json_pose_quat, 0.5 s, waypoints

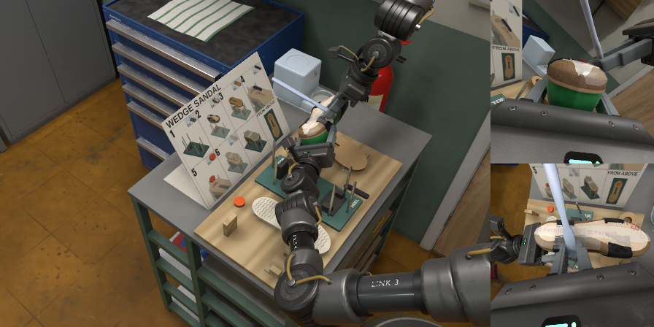R 543 -148 305, 39 24 -89, 30 -95 -12, 17. L 556 -122 242, 24 -97 -2, -86 -22 45, 74. Base. Camera 251 726 1096, 36 -56 -74, -85 -53 0
{"right": {"position": [0.543, -0.148, 0.305], "rotation": [0.092, -0.963, -0.137, -0.214], "gripper": 0.017}, "left": {"position": [0.556, -0.122, 0.242], "rotation": [0.548, 0.650, -0.297, 0.434], "gripper": 0.074}, "base": [0.000, 0.000, 0.000]}

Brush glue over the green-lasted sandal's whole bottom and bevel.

{"right": {"position": [0.544, -0.096, 0.333], "rotation": [0.046, -0.970, -0.175, -0.161], "gripper": 0.000}, "left": {"position": [0.554, -0.121, 0.255], "rotation": [0.491, 0.695, -0.334, 0.404], "gripper": 0.065}}
